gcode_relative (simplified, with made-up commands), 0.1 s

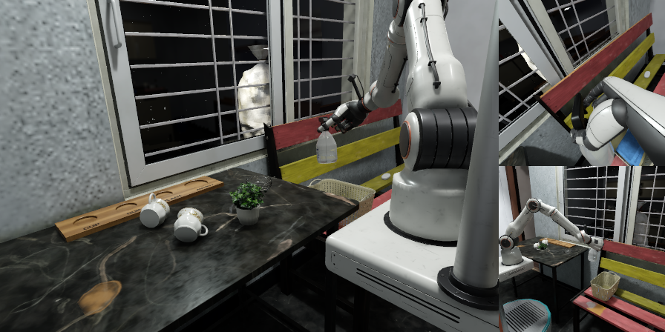R 657 -432 464, 65 49 -59, 54 -83 -9, 32, tips 21 31 176, 22 105 178, 9 64 89, -15 61 80, -31 59 72. Base. Camera -154 637 716, 74 -60 -29, -64 -76 -6

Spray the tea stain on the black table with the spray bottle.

G91 G1 X-10.9 Y20.6 Z7.3 A0.5 B1.0 C3.0 S16.8
